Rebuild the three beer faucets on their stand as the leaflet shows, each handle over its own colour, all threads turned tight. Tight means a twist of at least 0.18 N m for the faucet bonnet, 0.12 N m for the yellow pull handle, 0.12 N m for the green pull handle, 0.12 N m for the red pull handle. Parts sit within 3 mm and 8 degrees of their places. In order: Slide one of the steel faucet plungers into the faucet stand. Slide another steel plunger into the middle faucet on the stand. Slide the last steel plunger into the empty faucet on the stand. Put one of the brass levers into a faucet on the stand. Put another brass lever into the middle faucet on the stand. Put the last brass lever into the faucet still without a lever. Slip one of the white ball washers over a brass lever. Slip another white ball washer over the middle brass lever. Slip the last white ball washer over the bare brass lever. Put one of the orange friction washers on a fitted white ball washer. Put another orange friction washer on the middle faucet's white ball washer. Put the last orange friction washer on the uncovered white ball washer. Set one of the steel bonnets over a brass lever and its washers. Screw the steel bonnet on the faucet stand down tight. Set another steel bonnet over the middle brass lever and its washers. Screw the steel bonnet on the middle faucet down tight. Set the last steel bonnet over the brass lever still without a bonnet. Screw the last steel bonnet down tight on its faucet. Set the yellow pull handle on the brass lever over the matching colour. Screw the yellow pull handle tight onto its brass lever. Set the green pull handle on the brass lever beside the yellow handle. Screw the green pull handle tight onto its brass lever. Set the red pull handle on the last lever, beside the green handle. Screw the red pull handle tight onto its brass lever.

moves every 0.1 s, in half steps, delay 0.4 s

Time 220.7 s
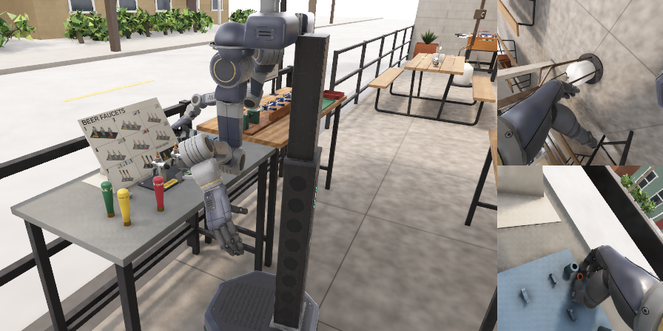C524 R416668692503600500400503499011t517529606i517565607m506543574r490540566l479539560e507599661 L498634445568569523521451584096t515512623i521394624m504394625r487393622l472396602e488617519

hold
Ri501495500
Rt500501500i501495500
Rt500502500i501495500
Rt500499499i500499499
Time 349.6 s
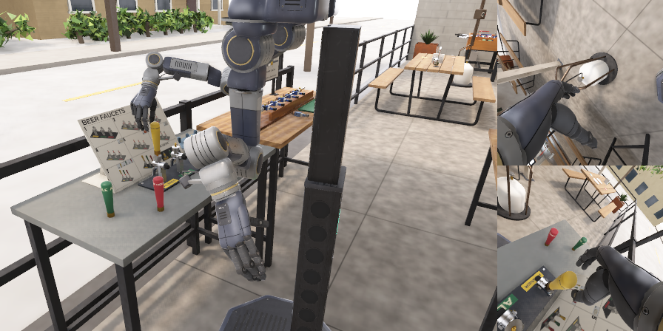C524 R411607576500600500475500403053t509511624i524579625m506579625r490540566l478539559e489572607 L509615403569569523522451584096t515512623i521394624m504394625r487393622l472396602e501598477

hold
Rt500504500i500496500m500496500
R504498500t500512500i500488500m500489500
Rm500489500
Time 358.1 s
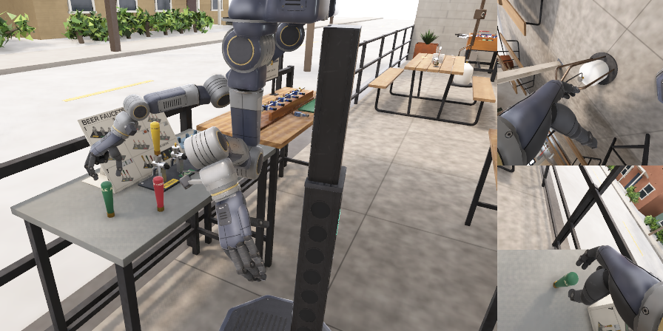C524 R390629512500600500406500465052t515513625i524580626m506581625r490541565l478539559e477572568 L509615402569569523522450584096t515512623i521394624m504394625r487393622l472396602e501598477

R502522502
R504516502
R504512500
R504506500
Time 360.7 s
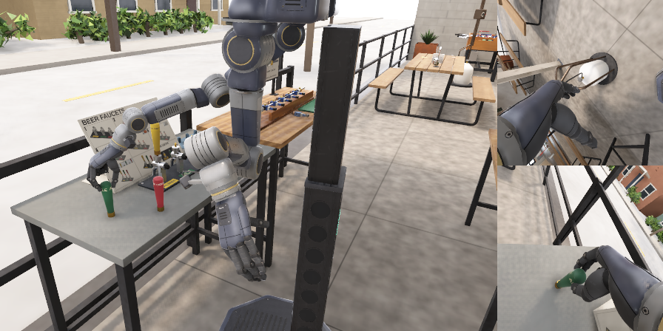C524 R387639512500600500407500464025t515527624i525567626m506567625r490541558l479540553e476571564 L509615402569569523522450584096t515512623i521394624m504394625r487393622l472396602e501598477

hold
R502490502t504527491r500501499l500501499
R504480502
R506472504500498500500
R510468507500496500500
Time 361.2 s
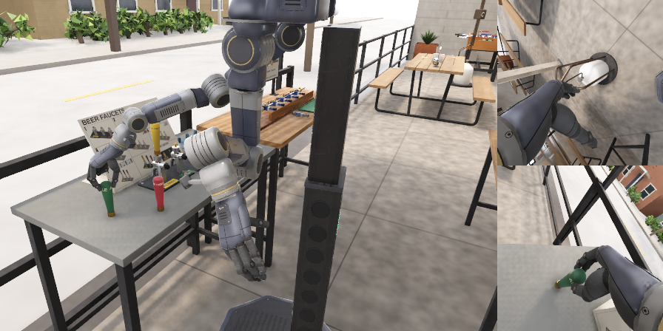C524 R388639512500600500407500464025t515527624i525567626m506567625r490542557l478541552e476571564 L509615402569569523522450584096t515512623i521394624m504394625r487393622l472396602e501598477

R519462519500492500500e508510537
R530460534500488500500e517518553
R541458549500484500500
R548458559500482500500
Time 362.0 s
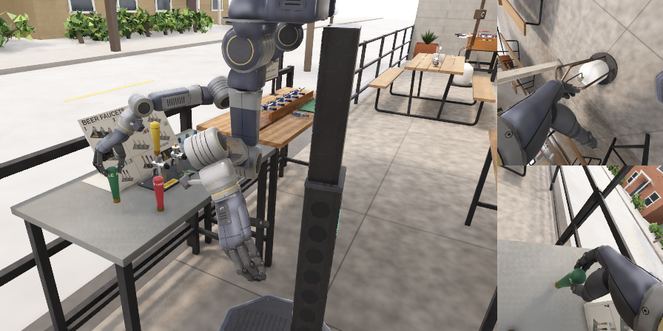C524 R394626521499600500411499454025t515527624i525567626m506567625r490543556l478542551e483578580 L509615402569569523522450584096t515512623i521394624m504394625r487393622l472396602e500598477

R559468582500478498500
R559468584500478498500e546512541
R557470584500478498500e542506539
R555472586500478498500e538504532
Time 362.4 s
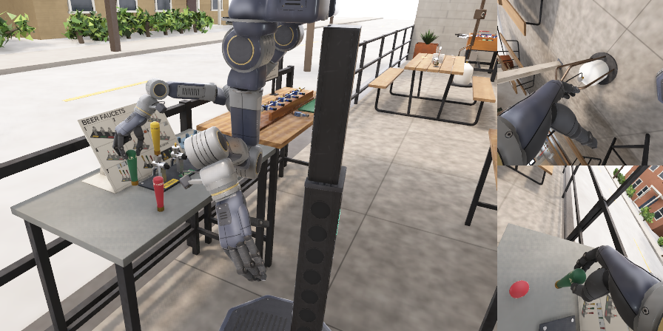C524 R407617538499600500419499441025t515526624i525567626m506567625r490543556l478542551e495584592 L509615402569569523522450584096t515512623i521394624m504394625r487393622l472396602e500598477

R553472587500478498500e534502530
R549472589500478498500
R544474591500478498500
R540476593500480498500
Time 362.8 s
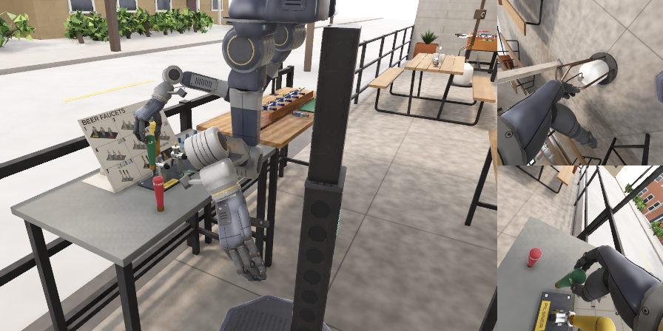C524 R419611556499600500430500429025t515526624i525567626m506567625r490543556l478542551e506587599 L509615403569569523522450584096t515512623i521394624m504394625r487393622l472396602e500598477

R532478592500480498500
R522482590500480500500
R507486579500484500500
R496492566500488498500
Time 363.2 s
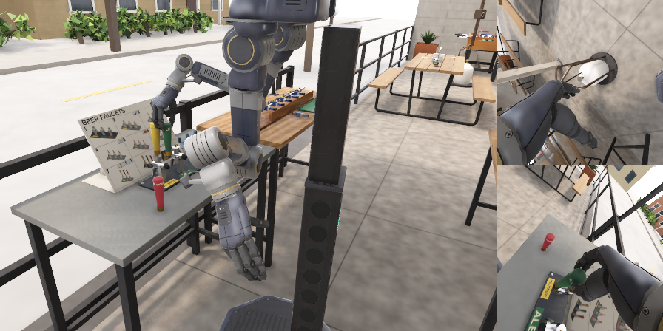C524 R429605575499600500442500418025t515526624i525567626m506567625r490543556l478542551e511586606 L509615403569569523522451584096t515512623i521394624m504394625r487393622l472396602e501598477

R487496547500490498500
R482498531500492500500
R483500519502494500500
R487500513502496500500
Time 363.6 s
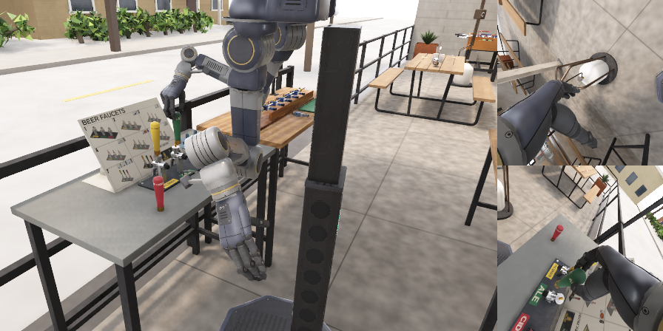C524 R432602594499600500454499411025t515526624i525567626m506567625r490543556l478542551e510581613 L509615403569569523522451584096t515512623i521394624m504394625r487393622l472396602e501598477

R494498506i497483495
hold
R502498500
hold
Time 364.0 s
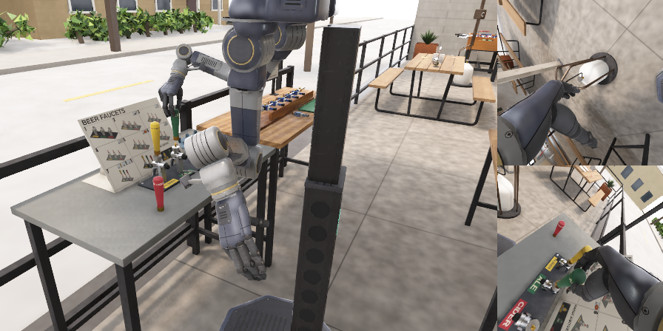C524 R428602601500600500459500409025t515526624i525567626m506567625r490543556l478542551e506577615 L509615403569569523522451584096t515512623i521394624m504394625r487393622l472396602e501598477

hold
hold
hold
hold
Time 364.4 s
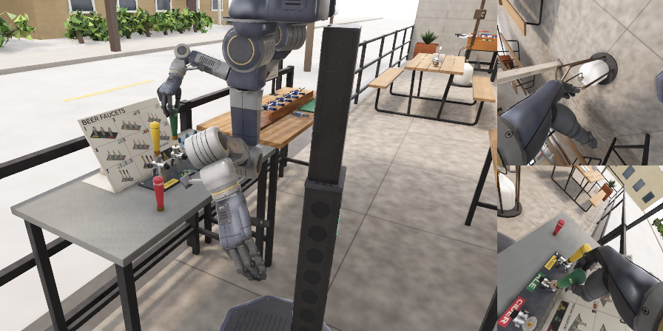C524 R428602601500600500459500409025t515526624i524566626m506566625r490543556l478542551e506577615 L509615403569569523522451584096t515512623i521394624m504394625r487393622l472396602e501598477

R502500498
hold
R502500498
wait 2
R504504496498498500500
R504508494
R504510494
R504510494
R504510496
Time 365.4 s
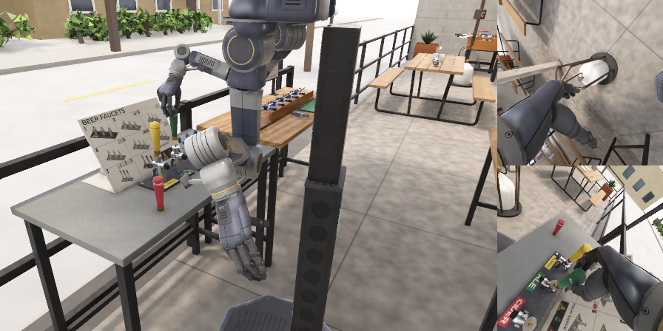C524 R428602601500600500459500409025t515526624i524566626m506566625r490543556l478542551e506577615 L509615403569569523522451584096t515512623i521394624m504394625r487393622l472396602e501598477

R504508498
R502506500
R502504500
hold
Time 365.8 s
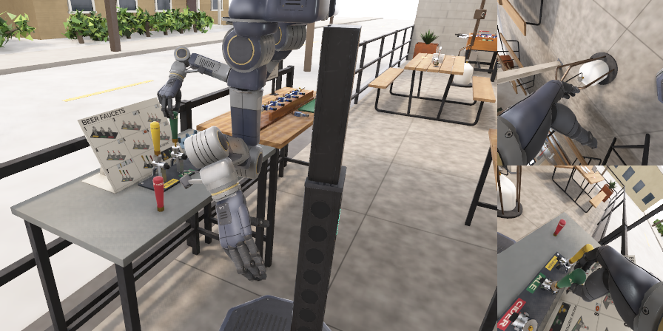C524 R428605600500600500460500408025t515526624i524566626m506566625r490543556l478542551e506578614 L509615403569569523522451584096t515512623i521394624m504394625r487393622l472396602e501598477

hold
Rt503528490i497484494m500489496
hold
R502498496500502502500t503526492i498485495m500491497
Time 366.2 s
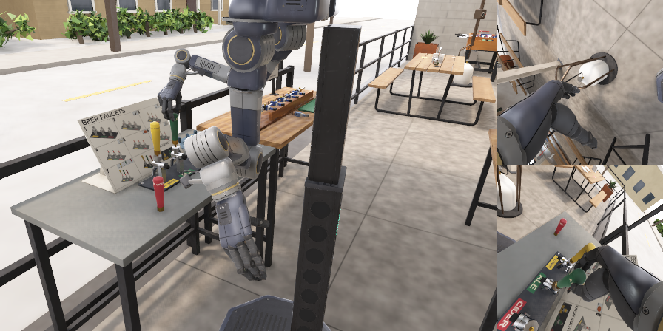C524 R428607600500600500460500408025t515525624i524565626m506566625r490543556l478542551e507579614 L509615403569569523522451584096t515512623i521394624m504394625r487393622l472396602e501598477

R504498498500514502500t503523493i498487496m500492497e512506501
R504498500500528500500t502521494i498489496m500494498
R504500500500548500500t503519495i498490497
R502500500500568500500t503517496m499494498
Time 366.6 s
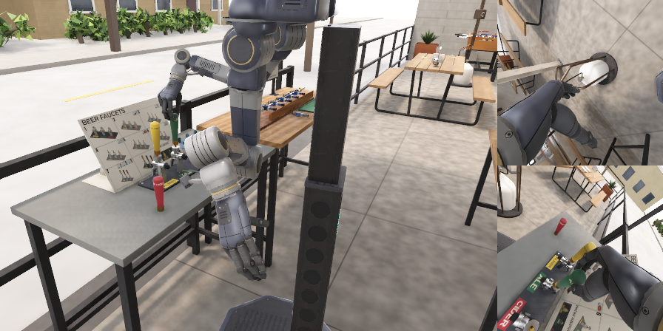C524 R428607600500600500459499409025t514525624i524565625m507566625r490543556l478542551e507579614 L509615403569569523522451584096t515512623i521394624m504394625r487393622l472396602e501598477

R504500500500584500500t504518495
R504500498500594500500t504522494i498488496m500492497
R502500498500598498500t505524493i498486496m500491497
R502500498500598498500t505527491i498485495m500489496
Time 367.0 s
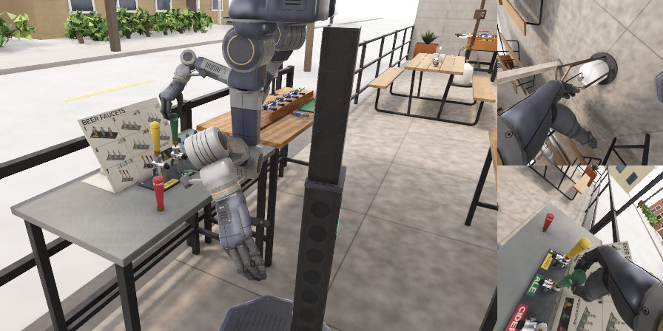C524 R428607600500600500430499429026t514525624i524566625m506566625r490543556l478542551e514585610 L509615403569569523522451584096t515512623i521394624m504394625r487393622l472396602e501598477

R502500498500598500500
R504500498500598500500
R504500498500598498500e479500485
R502500498502592498500t505525492
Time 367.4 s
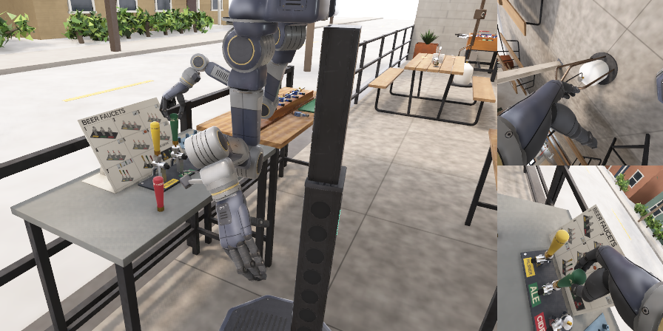C524 R428607600500600499400500494025t514526624i524566625m506566625r490543556l478542551e521593597 L509615403569569523522451584096t515512623i521394624m504394625r487393622l472396602e501598477

R502498498502558500500
Rt505523493i497486496m500490497
R502498498500504498500t505522494m500491497
R502498498500500498500t504521494i498487496
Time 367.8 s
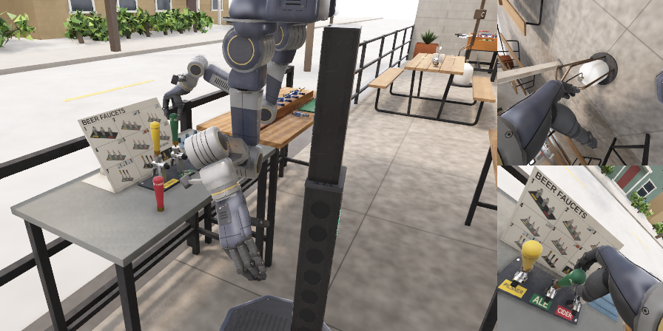C524 R428607600499600499422500562025t514526624i525566625m506566625r490543556l478542551e518594592 L509615403569569523522451584096t515512623i521394624m504394625r487393622l472396602e500598477

Rt503515496i498490497m500494498
Rt501505499i499497499m500498499
Rt500499500i500501500m500501500
Rt500498500i500502500m500502500
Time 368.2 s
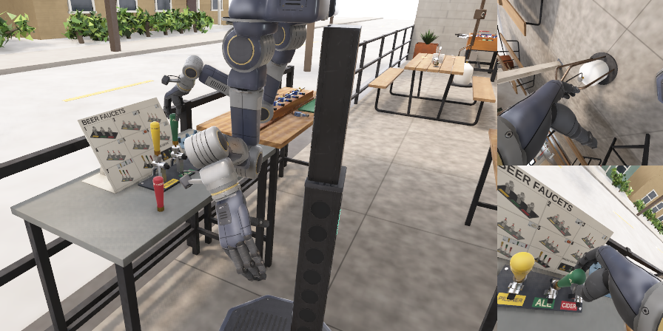C524 R428607600499600500428500570026t515526624i524566626m507567625r490543556l478542551e516593592 L509615403569569523522451584096t515512623i521394624m504394625r487393622l472396602e500598477

Rt500497500i500503500m500503500
Rt500496500i500504500m500504500
R502500500t500490500i500511500m500512500r500500503l501498503
Rt500492500i500509500m500510500r500499504l501497504
Rm500505500r500498507l500499504
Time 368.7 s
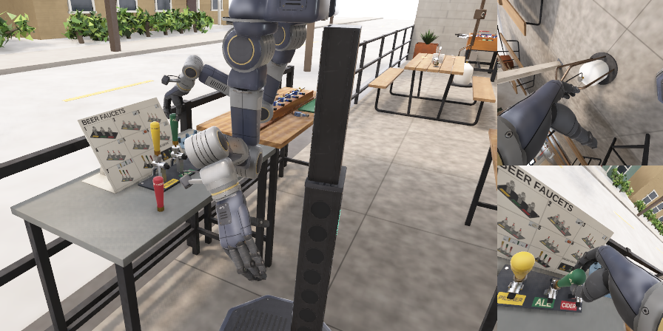C524 R428607600500600500428500569031t515523624i524569626m507570625r490543556l478542551e516593592 L509615403569569523522451584096t515512623i521394624m504394625r487393622l472396602e500598477

Rr500499504l500499502
R500498500r500500503l500500502
R480494501r500500502
R460492503r500500502l501500502
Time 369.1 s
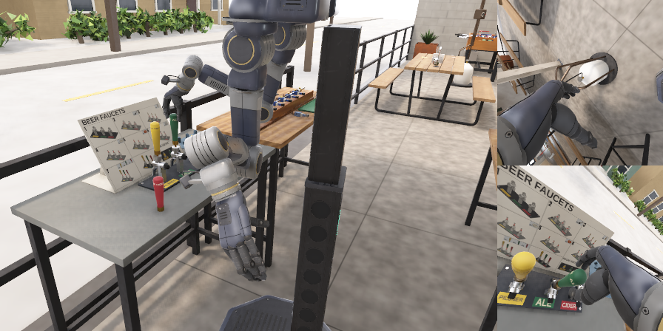C524 R428607600500600500428500569050t514515624i524579626m507580625r490541560l478540555e516593592 L509615402569569523522451584096t515512623i521394624m504394625r487393622l472396602e500598477

R459494511500492500500r500500502
R469498518500482500500l500500502
R481498523500480502500t500503500r500499501l500500502
R490498527500480502500t498506500r500499501
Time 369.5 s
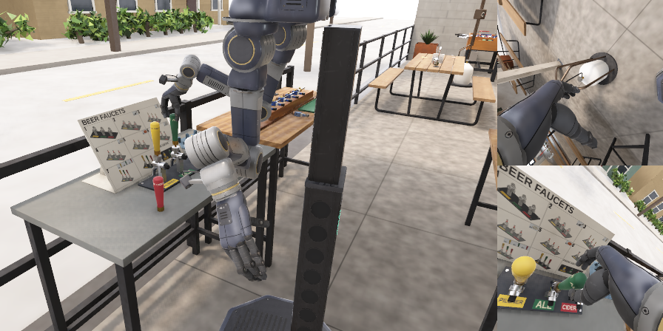C524 R424606600500600500428500569050t515514624i524579626m507579625r490541564l478540557e512591594 L509615402569569523522451584096t515512623i521394624m504394625r487393622l472396602e500598477

R500498530500478502500t496507500
R512500529502478500500t493506500
R525502524502478500500t489503499
R531502512500478500500t487497500
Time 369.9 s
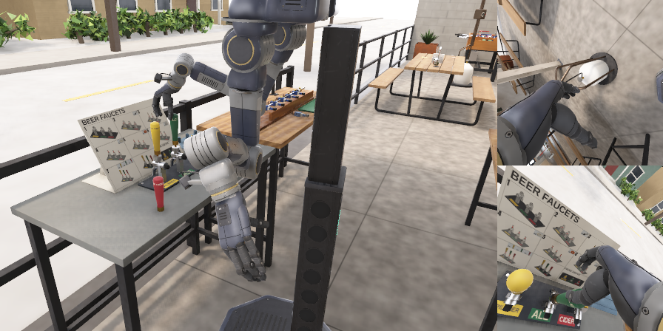C524 R418606603500600499419500558053t521511625i524579626m507579625r490540566l478539559e510589597 L509616402569569523522450584096t515512623i521394624m504394625r487393622l472396602e500598477

R534504496500478500500t489491500
R531502480500478500500t494486501e526510496
R518502467500478500500t499487500
R506500462500478500500t502490500
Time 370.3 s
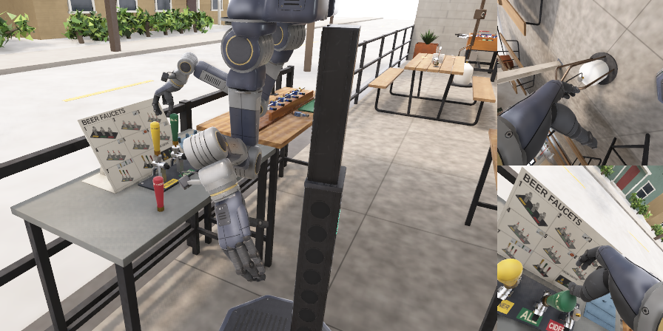C524 R420605608500600500411500545038t515527623i524579626m507579625r490540566l478539559e514590598 L508615403569569523522451584096t515512623i521394624m504394625r487393622l472396602e500598477

R494500466500478500500t505495501
R484500469500478500500t508499501
R479500477498480500500t510503501
R475500486498480502500t509508501
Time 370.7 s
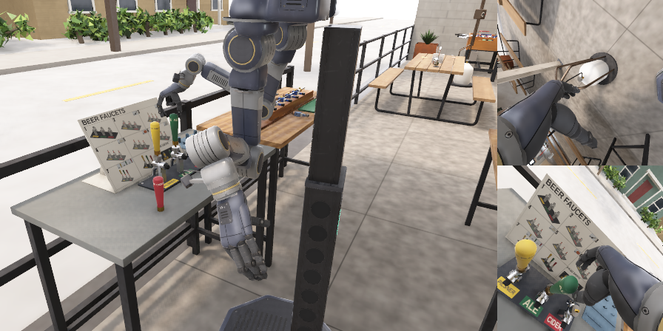C524 R424606603500600500404500529053t506511623i524579626m507579625r490540566l478539559e518592597 L509615403569569523522451584096t515512623i521394624m504394625r487393622l472396602e501598477

R474500500500480502500t506511501
R477498513502480502500t502514500
R487498521500480502500t498513500
R498500530500478500500t495510499
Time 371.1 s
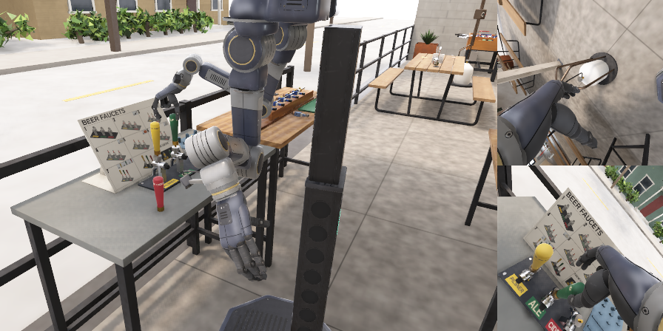C524 R420606597500600499401500513061t516503624i524579626m507579625r490540566l478539559e515590599 L509615402569569523522451584096t515512623i521394624m504394625r487393622l472396602e501598477

R512500531500478500500t492504499
R524500526500480502500t490498500
R533502514500480500500t490492501
R536504498500478500500t492486502
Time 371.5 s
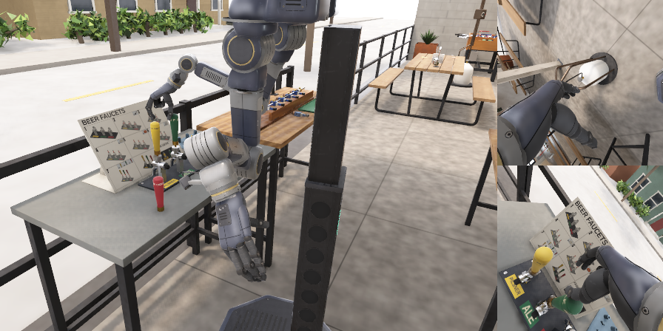C524 R416606599500600499400500497043t524521624i524579626m507579625r490540566l478539559e512588603 L508616402569569523522450584096t515512623i521394624m504394625r487393622l472396602e501598477

R533504484500478500500t497482502
R528504472500478500500t502482502
R516504461500478498500t507486501
R504502460500480500500t510493501
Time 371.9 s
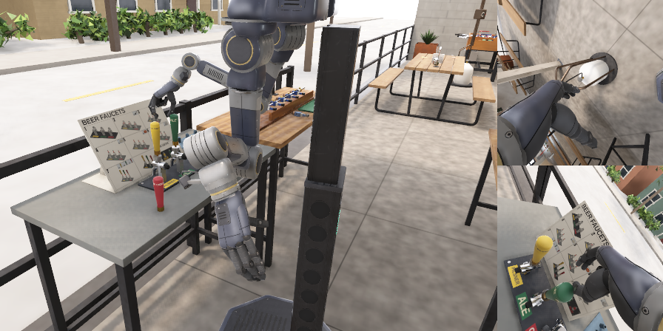C524 R420606603499600500402499482037t509527622i524579626m507579625r490540566l478539559e515588604 L508615403569569523522451584096t515512623i521394624m504394625r487393622l472396602e501598477

R492500467500480500500t510500501
R484500475500478500500t508505501e481484519
R479500487500478500500t505509501
R476498500500480500500t501512500
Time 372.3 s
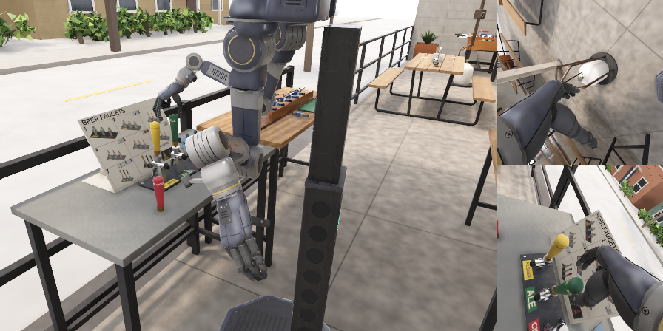C524 R424606597499600500406499466060t510504624i524579626m507579625r490540566l478539559e516589603 L509615403569569523522451584096t515512623i521394624m504394625r487393622l472396602e501598477

R479498511500480502500t496513500
R487500521500480502500t494511500
R498500530500478502500t489506500
R510502533500478500500
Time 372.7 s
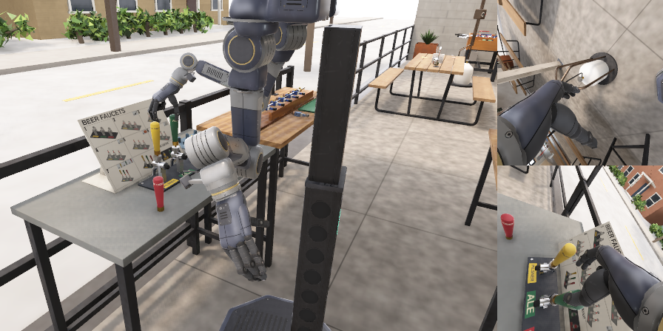C524 R420606592500600500413500451057t524507625i524579626m507579625r490540566l478539559e511585607 L509615402569569523522451584096t515512623i521394624m504394625r487393622l472396602e500598477

R524502528500480500500t488494500
R535502518500480500500t491488500
R540504504500478500500t496484501
R539502488500478500500t502483501
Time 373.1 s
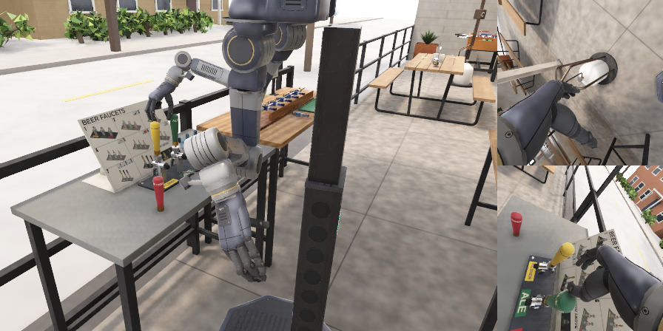C524 R418606596500600500422500438037t519527623i524579626m507579625r490540566l478539559e508582610 L508616402569569523522450584096t515512623i521394624m504394625r487393622l472396602e500598477

R534502476500480500500t507488501
R524502467498478498500t510494501
R510500467498478498500t512501502
R496500468500480500500t510505501
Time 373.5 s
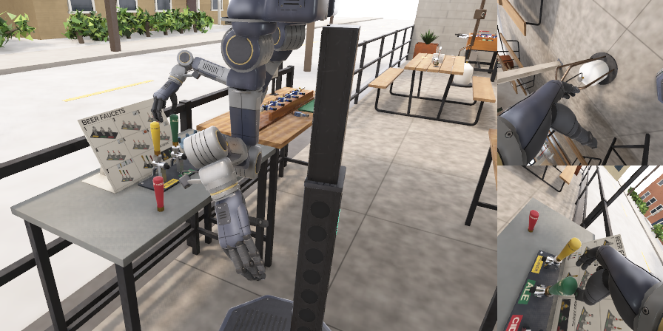C524 R424606598499600500433499426051t504513623i524579626m507579625r490540566l478539559e511583611 L509615403569569523522451584096t515512623i521394624m504394625r487393622l472396602e500598477

R488502475500480500500t506510501
R481502483500478500500t501513501
R478500497500478500500t497514500
R477500509500478502500t492512500
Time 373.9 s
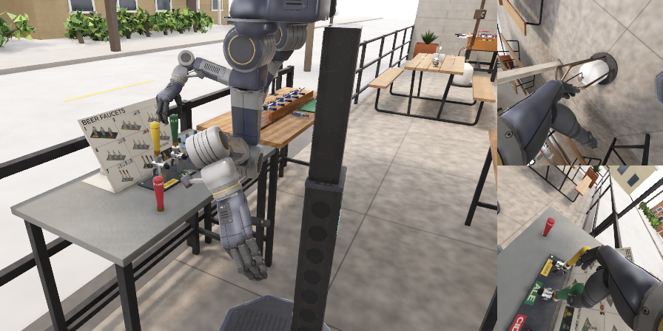C524 R427606591500600500445500416063t518502624i524579626m507579625r490540566l478539559e509582611 L509615403569569523522451584096t515512623i521394624m504394625r487393622l472396602e500598477

R483502521500478502500t488507499m500504500
R492504530500478500500t487500500m499505501
R506504530500480500500t489493500m499504500
R518504531500480500500t492488501m500501500
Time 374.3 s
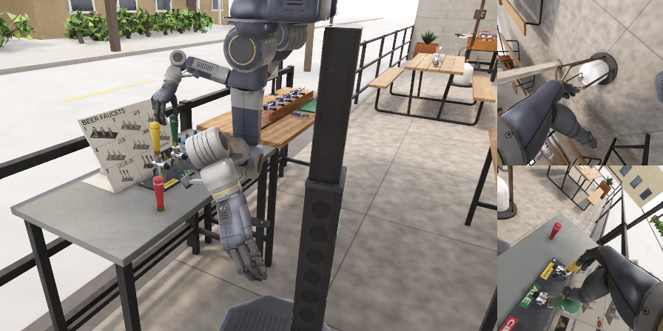C524 R423606589500600499460499408043t527520624i524579626m507576625r490540566l478539559e503578613 L509615402569569523522451584096t515512623i521394624m504394625r487393622l472396602e500598477

R518502533t496485502m500499500
R512502533500496500500t500485501
R522502527t503489501
R535504518t504497501
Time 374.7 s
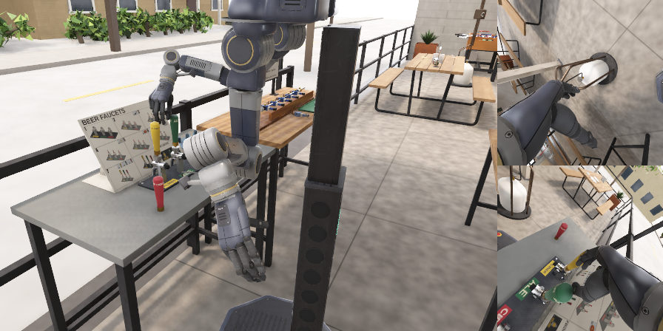C524 R422607594500600499475499403040t510525623i524579626m506581625r490540566l478539559e500574615 L508616402569569523522450584096t515512623i521394624m504394625r487393622l472396602e500598477

R526504508t504502501
R510500501t503504500
hold
hold
